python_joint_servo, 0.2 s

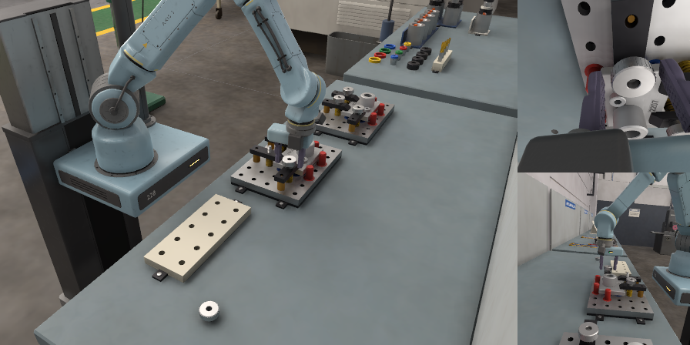R joints -44 37 -33 114 21 44 62, 496 160 91, 0 0 -100, -99 -12 0, 48. Torso joints 504. Base. Camera 871 -672 667, -42 72 -56, 86 51 0
arm.servo_j([-0.771, 0.654, -0.571, 1.983, 0.367, 0.773, 1.081])
arm.gripper.move(0.048)
torso.move(0.504)
base.move(0.000, 0.000, 0.000)

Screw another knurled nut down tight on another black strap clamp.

arm.servo_j([-0.695, 0.620, -0.431, 1.984, 0.252, 0.725, 0.761])
